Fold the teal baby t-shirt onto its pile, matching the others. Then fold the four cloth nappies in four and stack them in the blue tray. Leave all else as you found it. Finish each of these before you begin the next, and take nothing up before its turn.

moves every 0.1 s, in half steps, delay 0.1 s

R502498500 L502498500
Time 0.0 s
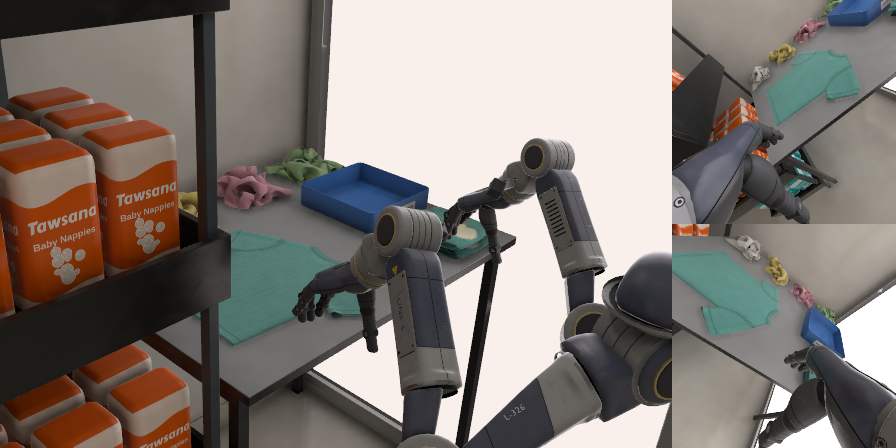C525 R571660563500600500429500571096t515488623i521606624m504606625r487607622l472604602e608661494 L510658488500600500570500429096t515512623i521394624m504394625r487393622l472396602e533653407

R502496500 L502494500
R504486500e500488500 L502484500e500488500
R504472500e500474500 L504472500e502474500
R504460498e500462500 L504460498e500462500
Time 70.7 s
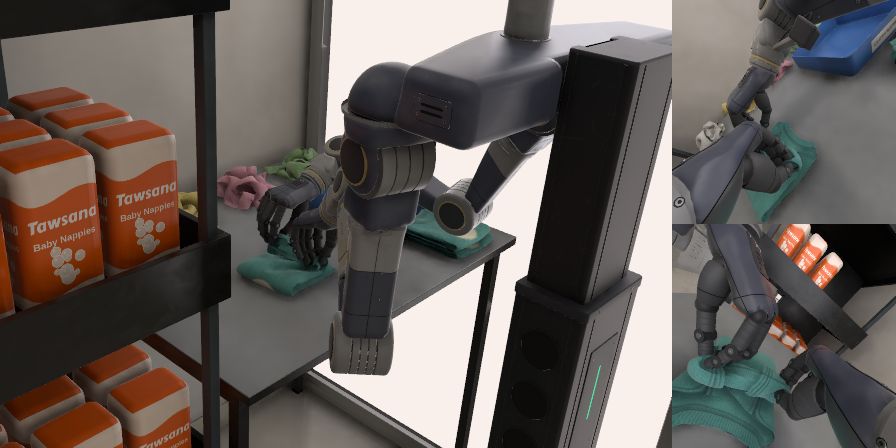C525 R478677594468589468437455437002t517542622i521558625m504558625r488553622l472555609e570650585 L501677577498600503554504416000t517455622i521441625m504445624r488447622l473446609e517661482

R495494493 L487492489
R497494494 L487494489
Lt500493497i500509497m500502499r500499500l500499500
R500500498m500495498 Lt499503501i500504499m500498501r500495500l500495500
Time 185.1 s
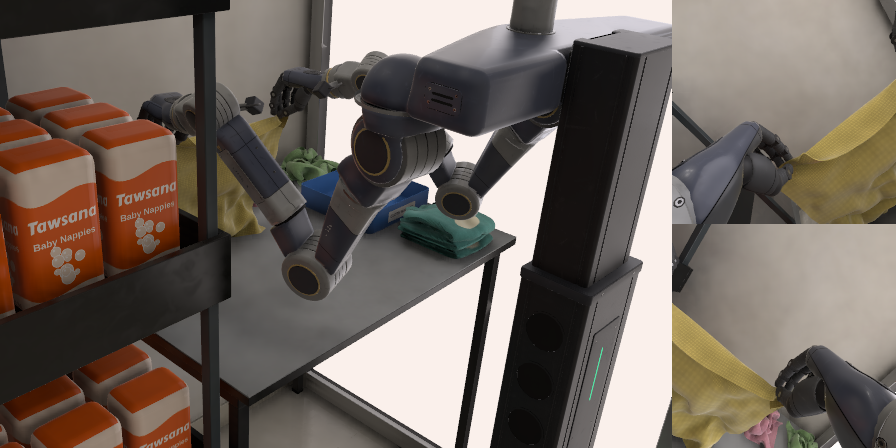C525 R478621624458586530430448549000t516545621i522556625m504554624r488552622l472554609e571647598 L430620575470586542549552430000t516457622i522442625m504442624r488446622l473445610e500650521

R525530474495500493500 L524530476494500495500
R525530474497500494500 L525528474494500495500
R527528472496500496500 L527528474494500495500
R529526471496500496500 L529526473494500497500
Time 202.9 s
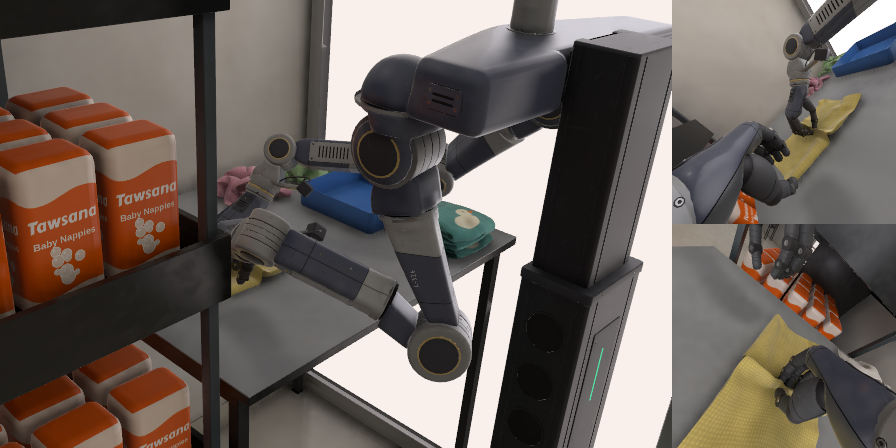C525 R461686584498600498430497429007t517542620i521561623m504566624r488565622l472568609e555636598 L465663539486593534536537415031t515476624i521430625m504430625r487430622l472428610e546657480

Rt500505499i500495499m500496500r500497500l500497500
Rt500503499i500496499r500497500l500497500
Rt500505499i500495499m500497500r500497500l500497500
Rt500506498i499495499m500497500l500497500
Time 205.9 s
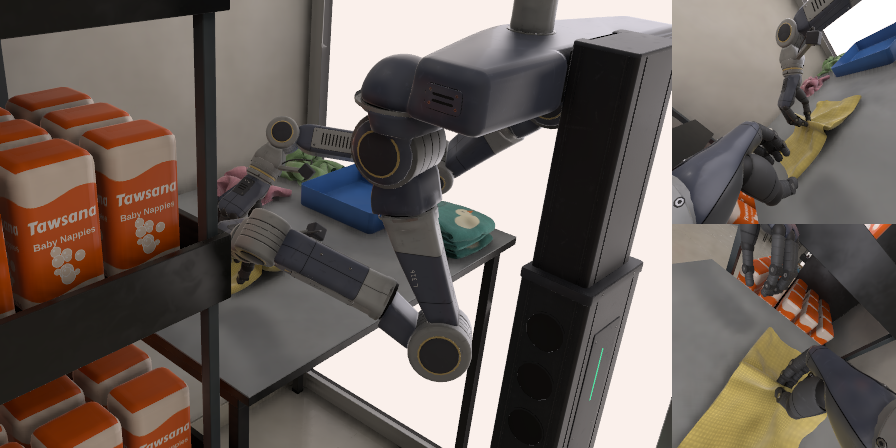C525 R462676584497600497430496429000t516543622i520558625m504558625r487553621l472555609e555635600 L465663539486593534536537415031t515476624i521430625m504430625r487430622l472428610e546657480

R502470498
R502476498
hold
hold
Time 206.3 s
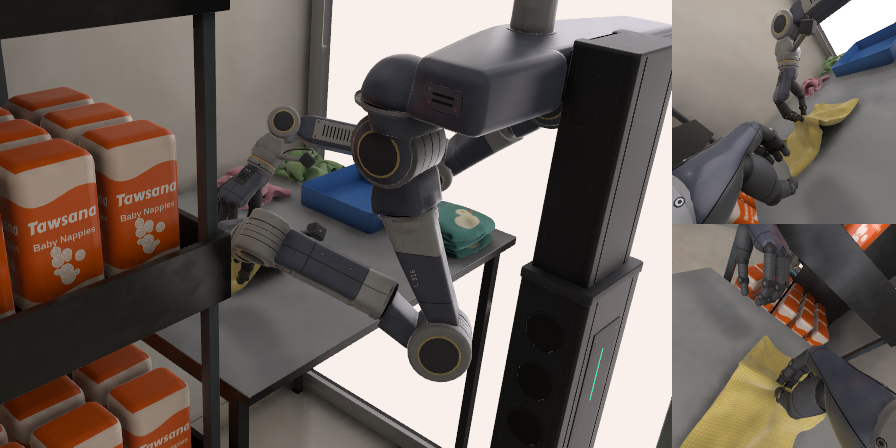C525 R461671584496600497430495429000t517543622i521558625m504558625r487553621l472555609e555634601 L465663539486593534536537415031t515476624i521430625m504430625r487430622l472428610e546657480

hold
hold
R506482503498500502500
R508464505e505492515
R510458505498500502500
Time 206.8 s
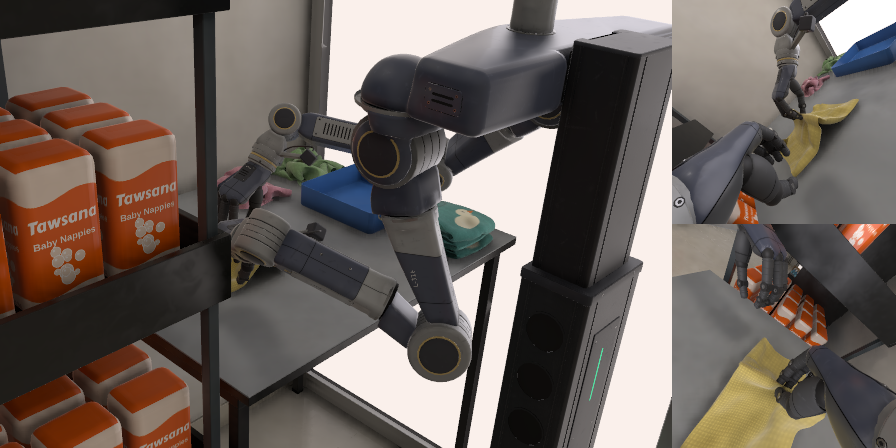C525 R462668585496600496430494429000t517543622i521558625m504558625r487553621l472555609e555634601 L465664539486593534536537415031t515476624i521430625m504430625r487430622l472428610e546657480

R510458505498500502500
R510460505498500504500
R507458507498500504500
R508458505498500502500
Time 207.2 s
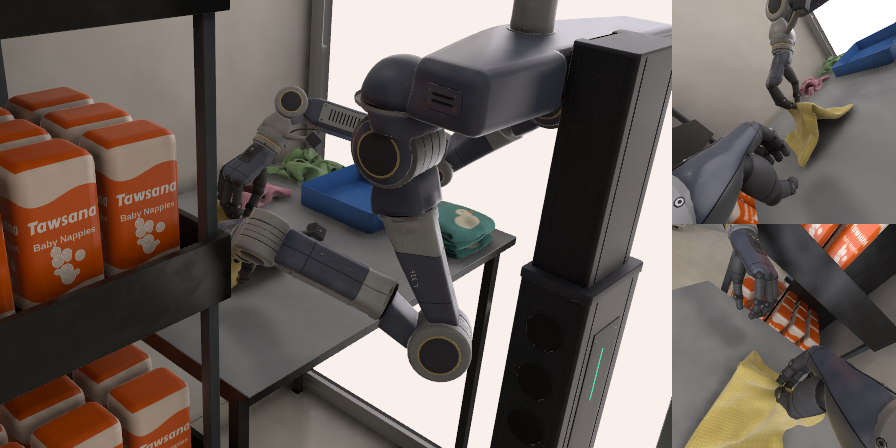C525 R463660586493600494430491429000t517543622i521558625m504558625r487553621l472555609e556633604 L465664539486593534536537415031t515476624i521430625m504430625r487430622l472428610e546657480

R508458505498500502500
R513462509498504502500
R519462514496508504500
R521464514496508504500
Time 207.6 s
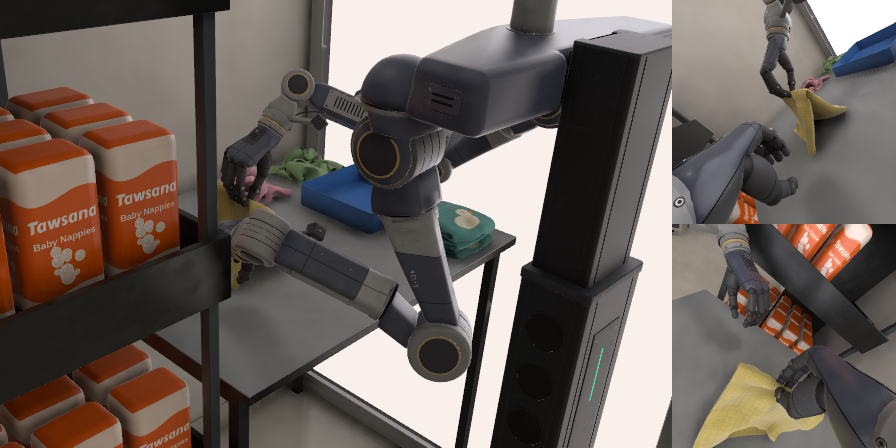C525 R465651588492599493428489431000t517543622i521558625m504558625r487553621l472555609e556631606 L465664539486593534536537415031t515476624i521430625m504430625r487430622l472428610e546657480

R521464514498508502500
R521462516498510502500
R519462516498510502500
R519464514498510502500
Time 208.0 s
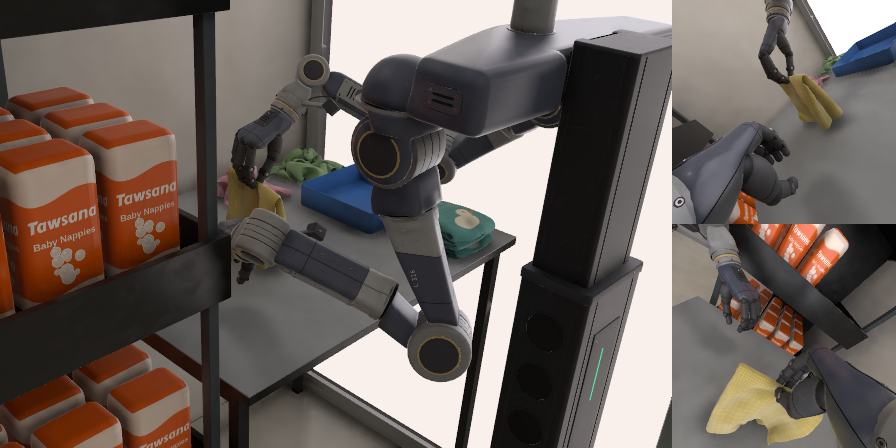C525 R469643591489599491424486437000t517543622i521558625m504558625r487553621l472555609e559632608 L465664539486593534536537415031t515476624i521430625m504430625r487430622l472428610e546657480

R519462514498508504500
R521462514498508504500
R519464514498508502500
R511478509500506502500
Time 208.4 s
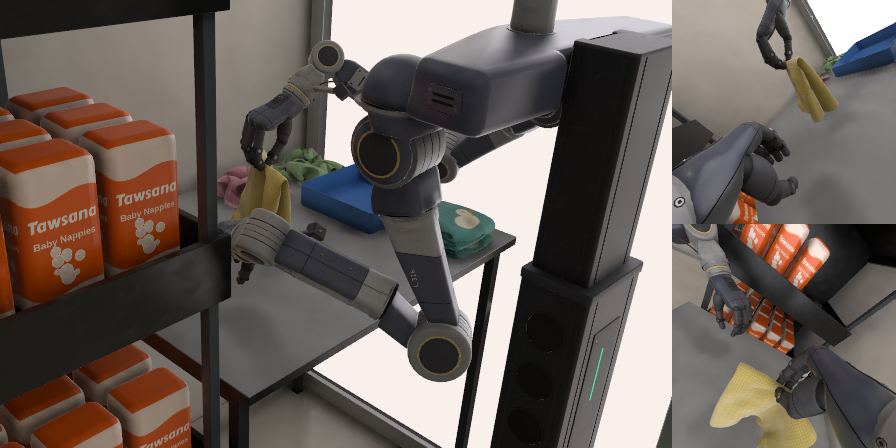C525 R473635594486599490420483442000t517543622i521558625m504558625r487553621l472555609e561632610 L465663539486593534536537415031t515476624i521430625m504430625r487430622l472428610e546657480

hold
R502500498
hold
hold
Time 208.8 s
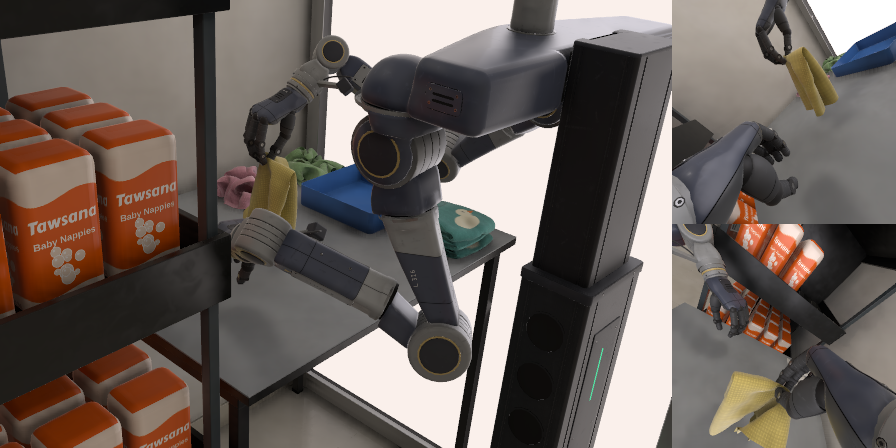C525 R473633595485598490419482444000t517543622i521558625m504558625r487553621l472555609e562632611 L465664539486593534536537415031t515476624i521430625m504430625r487430622l472428610e546657480

hold
R502498498
hold
R504498500500506500500
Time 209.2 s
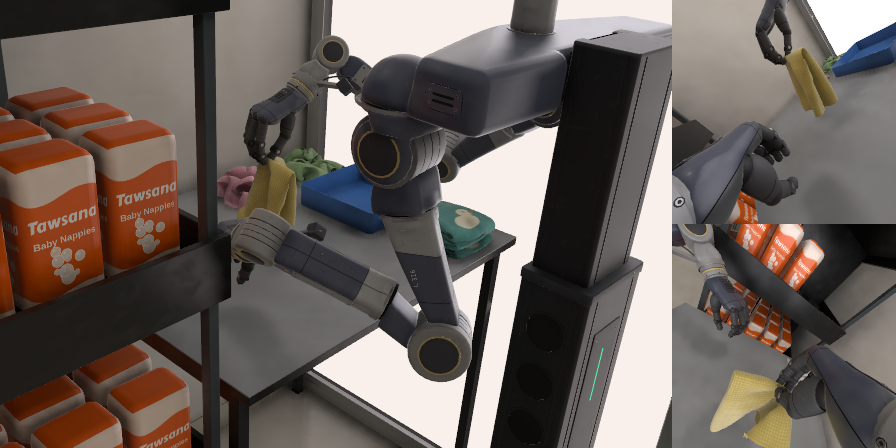C525 R473633595485598490419483444000t517543622i521558625m504558625r487553621l472555609e562632611 L465663539486593534536537415031t515476624i521430625m504430625r487430622l472428610e546657480

R508498505500514500500
R509498509500520502500
R509498511500520502500
R511500509500520502500e518510502
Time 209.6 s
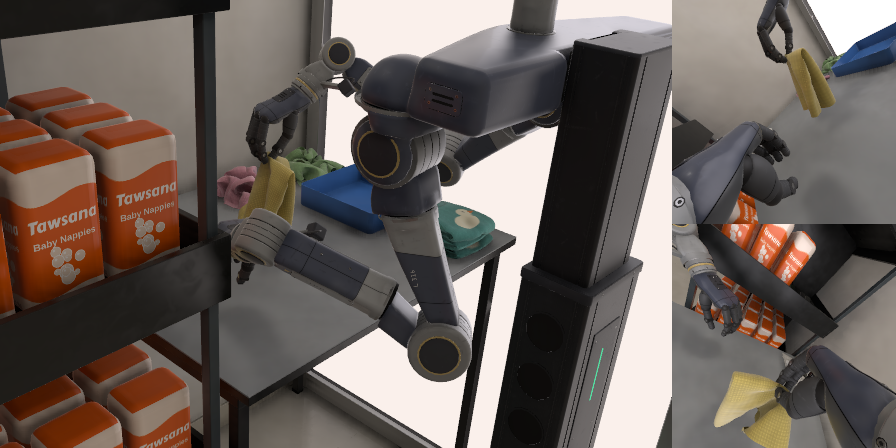C525 R474633597484598492414482453000t516543622i521558625m504558625r487553621l472555609e563634610 L465664539486593534536537415031t515476624i521430625m504430625r487430622l472428610e546657480

R509500509500522502500
R509500509498522500500t501512495
R509500509500520500500
R509498509500520502500
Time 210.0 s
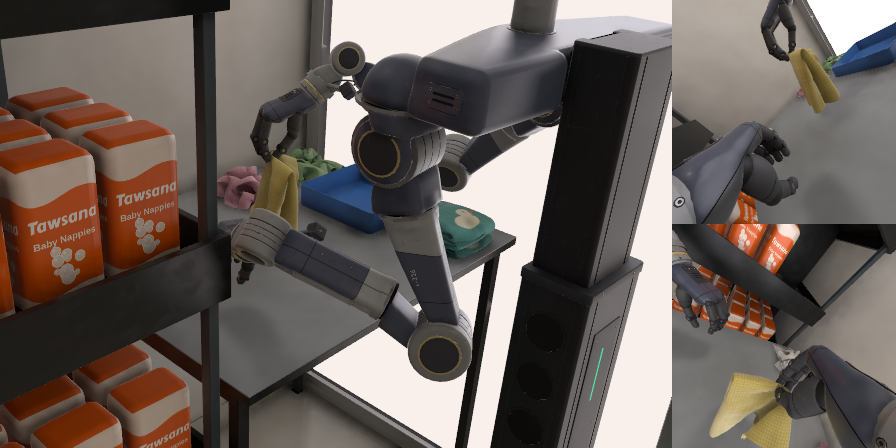C525 R476633599482598494407481467000t516543622i521558625m504558625r487553621l472555609e567636610 L465663539486593534536537415031t515476624i521430625m504430625r487430622l472428610e546657480

R509498509500522502500
R509498509500522502500
R509500509500520500500
R509500509500520500500
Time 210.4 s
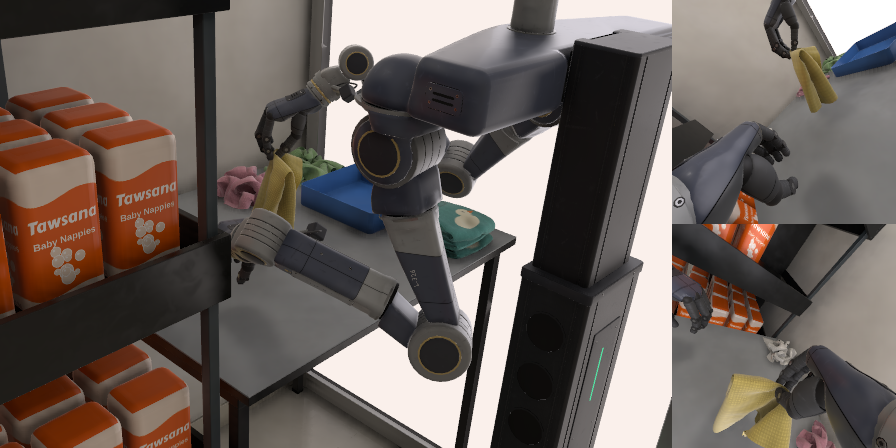C525 R477633601480598496404480483000t516543622i521558625m504558625r487553621l472555609e569639608 L465664539486593534536537415031t515476624i521430625m504430625r487430622l472428610e546657480

R509500509500522500500
R509500509500522502500
R507500507502520502500
R507500509502520500500 L506498505500504500500
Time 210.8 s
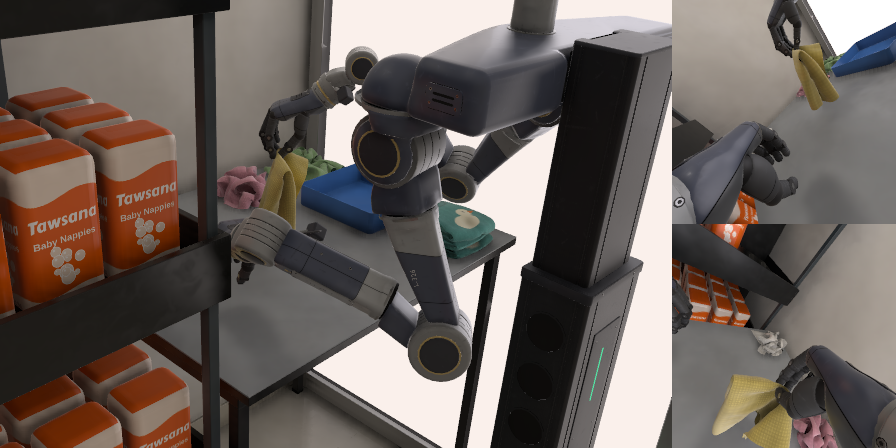C525 R479634604479598500402479499000t516543622i521558625m504558625r487553621l472555609e571641607 L465664539486593534536537415031t515476624i521430625m504430625r487430622l472428610e546657480

R509500509500520500500 L511496513498508500500
R509498509500520502500 L512494521496512500500
R507498509500522502500 L514492523496514500500
R507500507500522500500 L514494521496512500500
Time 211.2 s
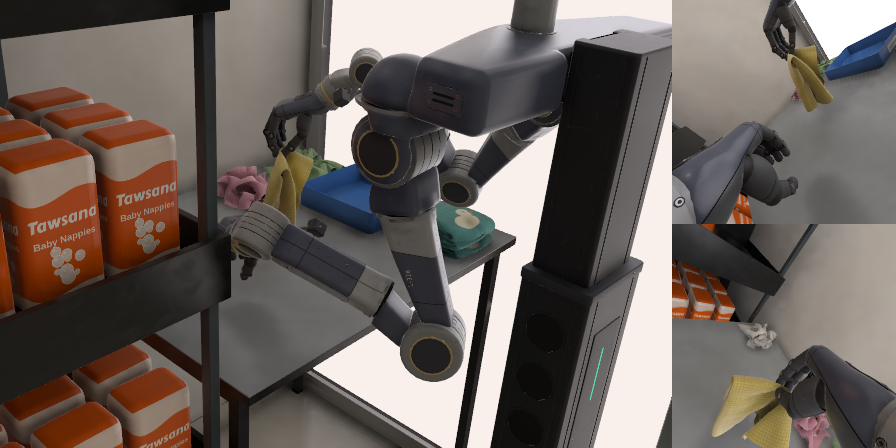C525 R480634606479598503403478514000t516543622i521558625m504558625r487553621l472555609e572643605 L467663543488594533530535412031t515476624i521430625m504430625r487430622l472428610e544658480

R507500507502520500500 L514494521496512500500
R509500507502520500500 L516494522496514500500
R509500509500520500500 L516494522494514499500
R507500509500522502500 L514494521494512499500
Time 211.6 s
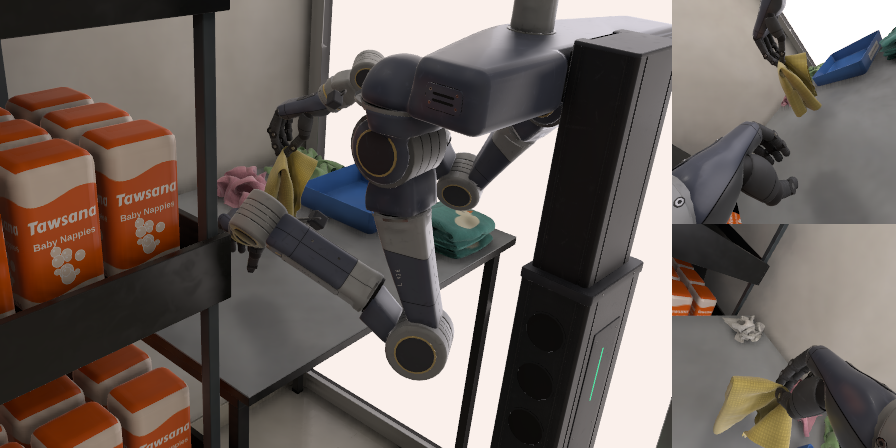C525 R481634608479598507407478529000t516543622i521558625m504558625r487553621l472555609e572644604 L470662548492595531522532408031t515476624i521430625m504430625r487430622l472428610e539659483

R507500509500522502500 L514494521496512500500
R509500509500520500500 L514494521496512500500
R509500509502520500500 L514494521496514500500
R507500509502520500500 L514494521496514500500
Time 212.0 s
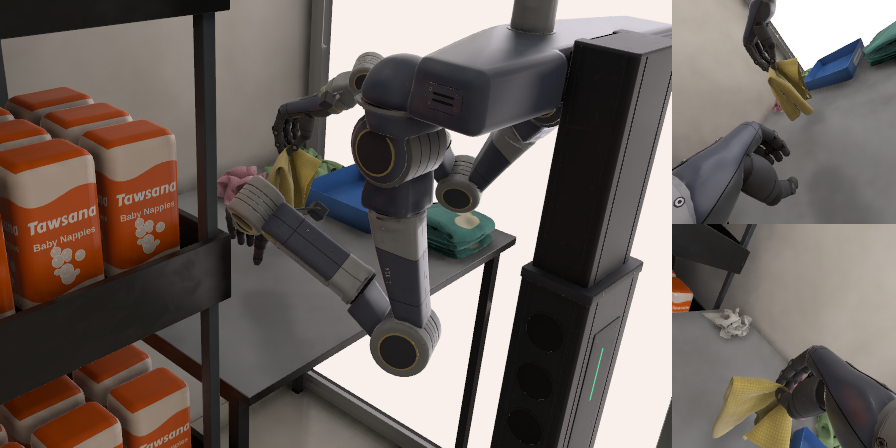C525 R483634611480597510413478543000t515543622i521558625m504558625r487553621l472555609e571645602 L473661553495596528513528405031t515476624i521430625m504430625r487430622l472428610e535660486

R507500509500520500500 L514494521496512500500
R507500509500522500500 L514494523496512500500
R507500509500522500500 L514494523496512500500
R507500509502522500500 L514494521496512500500
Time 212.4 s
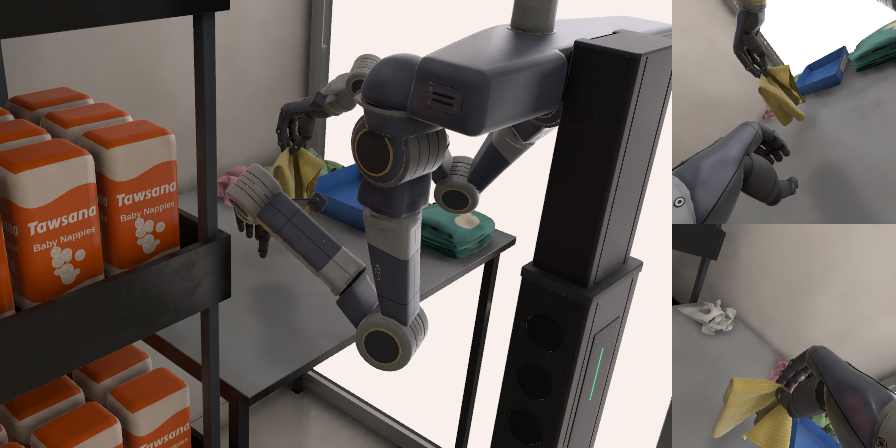C525 R484635613482597513421477557000t515543622i521558625m504558625r487553621l472555609e570645601 L475660558498597525504525403031t515476624i521430625m504430625r487430622l472428610e530661490

R507500509502522500500 L516494522496514500500
R505500509500522500500 L514494521496514500500
R507500509500522500500 L514494521496512500500
R506500505500516500500 L511494515496508500500
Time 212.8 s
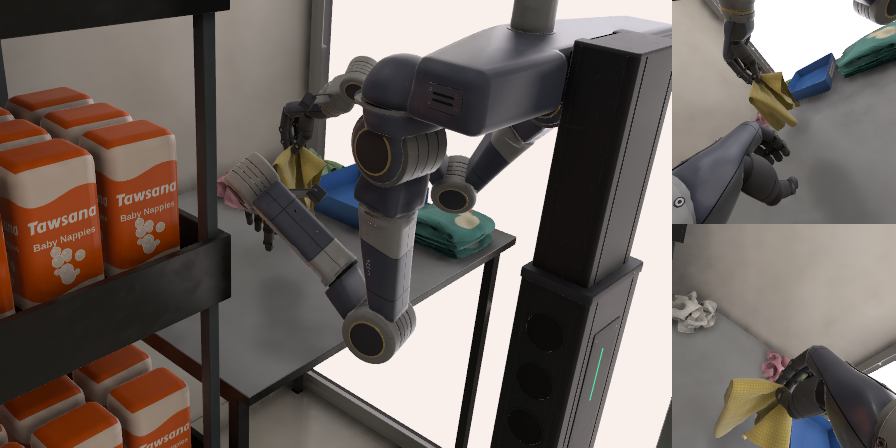C525 R485635615484597516432477569000t515543622i521557625m504558625r487553621l472555609e568644600 L478659563501598522494522403031t515476624i521430625m504430625r487430622l472428610e525661494

L507496507
R502498500
hold
hold
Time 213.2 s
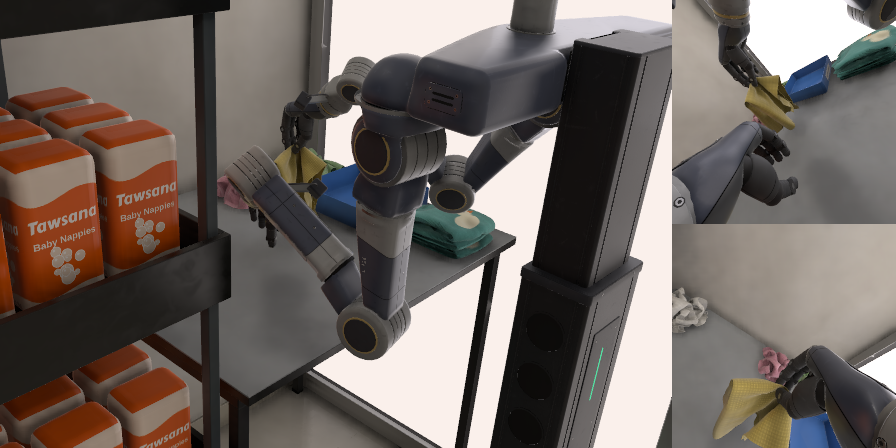C525 R485635616485597517435477573000t515543622i521557625m504558625r487553621l472555609e567644600 L479658564502598520492521402031t515476624i521430625m504430625r487430622l472428610e523661496

L500500498
hold
R502500500
hold
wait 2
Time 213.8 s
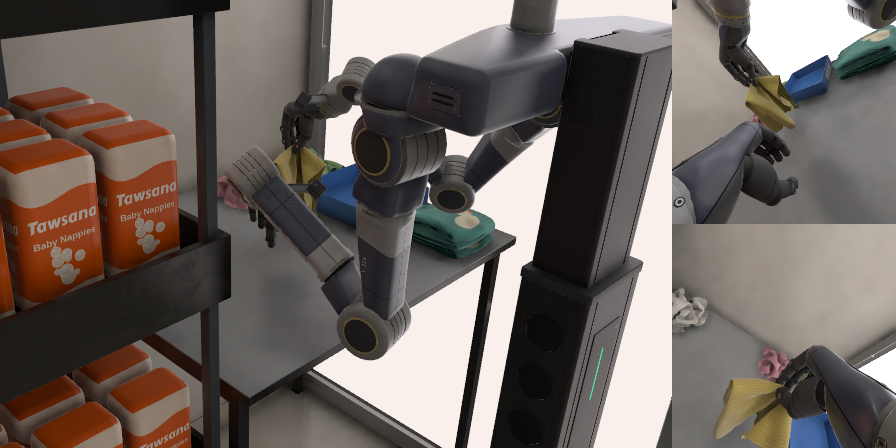C525 R485635616485597517435477573000t515543622i521557625m504558625r487553621l472555609e567644600 L479658564502598521492521403031t515476624i521430625m504430625r487430622l472428610e523661496

R504500502500510502500e497496506
R505502507502520502500
R505502511502522500500
R505500509500522500500
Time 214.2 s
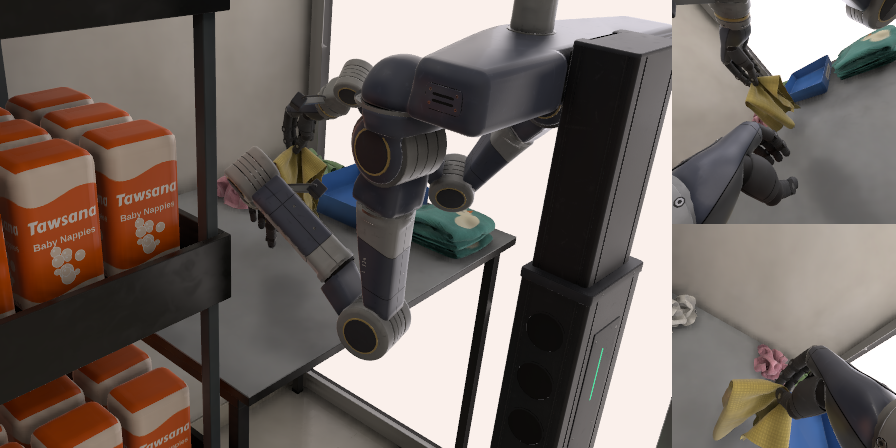C525 R486636618486597519442476578000t515543622i521557625m504558625r487553621l472555609e567644600 L479658564502598521492521402031t515476624i521430625m504430625r487430622l472428610e523661496

R505500509500524500500
R505502509500524500500
R505502509500522500500
R505502509502522500500
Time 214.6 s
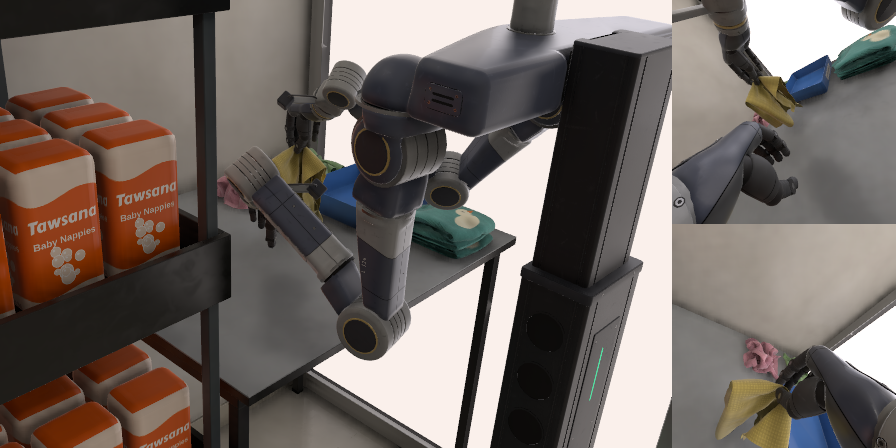C525 R487636620490597521457477587000t515543622i521557625m504558625r487553621l472555609e564642599 L479658564501598521492521403031t515476624i521430625m504430625r487430622l472428610e523661496

R507502509502522500500
R505502509500522500500
R505502511500522500500
R505502511500520500500
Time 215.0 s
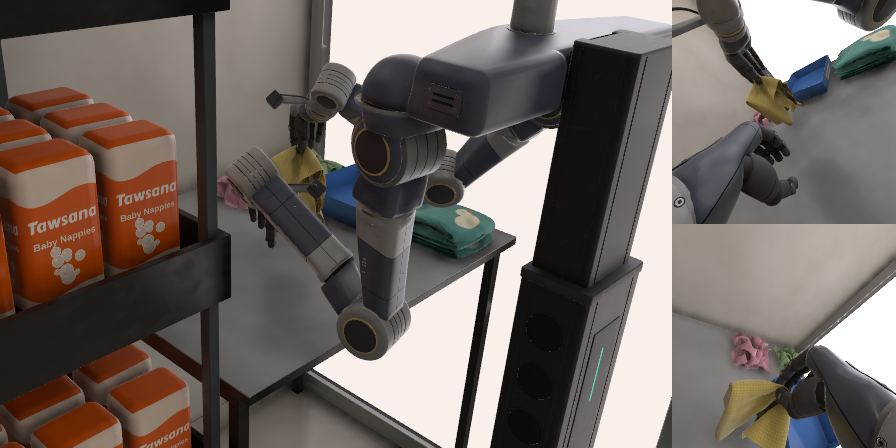C525 R488637622493597523472476593000t515543622i521557625m504558625r487553621l472555609e561641599 L479658564501598521492521403031t515476624i521430625m504430625r487430622l472428610e523661496

R507502511500520500500
R509502509500520500500
R507502509502520500500
R507504511502522500500
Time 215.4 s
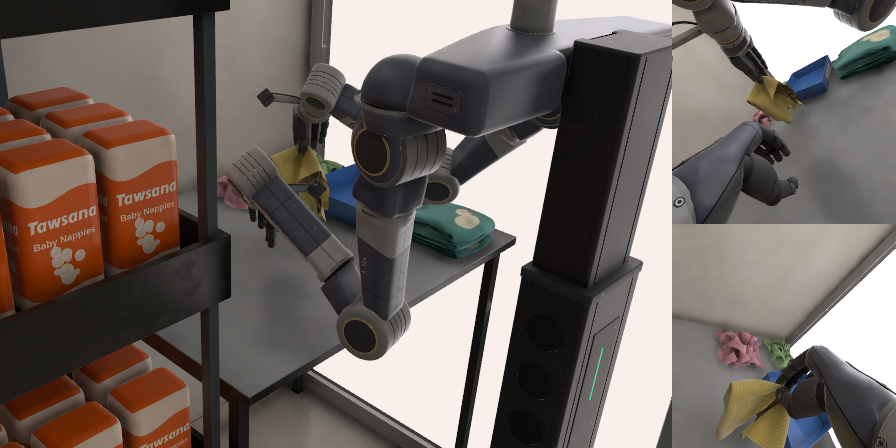C525 R489638625497597524487476596000t515543622i521557625m504558625r487553621l472555609e558639598 L479658564502598521492521403031t515476624i521430625m504430625r487430622l472428610e523661496

R511504515500526500500
R516506520500532500500
R518506522500532500500e484500476
R520508524500530500500e484508460
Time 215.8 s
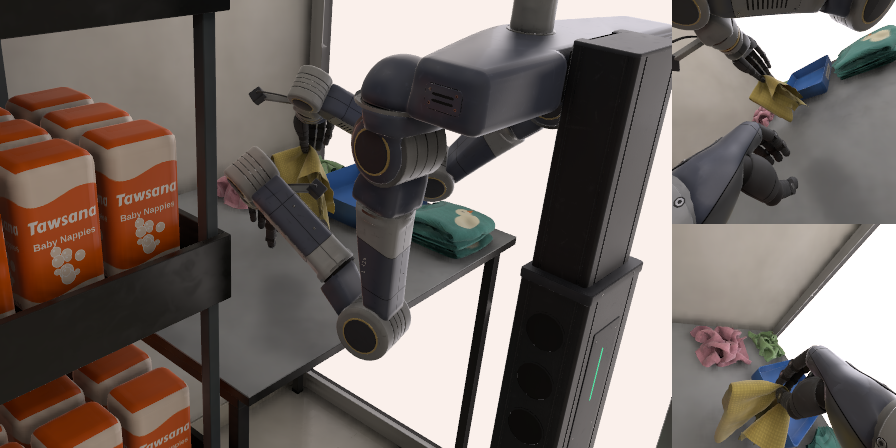C525 R491639629502597524508476597000t515543622i521557625m504558625r487553621l472555609e555637597 L479658564502598521492521403031t515476624i521430625m504430625r487430622l472428610e523661496

R524510524500528500500e487508465
R526510527498526502500e490504477
R527512529498524502500e493502485
R529512531498524500500e497500490
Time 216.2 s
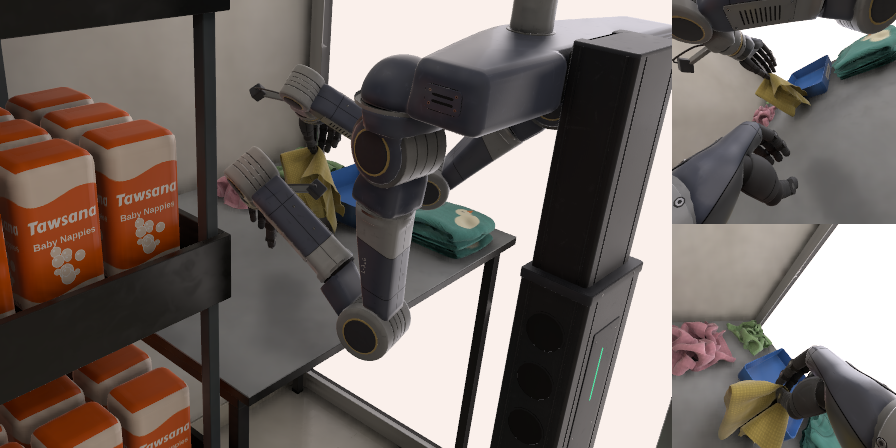C525 R496642634506597522528477593000t515543622i521557625m504558625r487553621l472555609e552638590 L479658564502598521492521403031t515476624i521430625m504430625r487430622l472428610e523661496

R533512533496522502500e498498496
R533512533496520502500e502500502
R533514531496520502500e503500506
R535514532496520502500e502502502
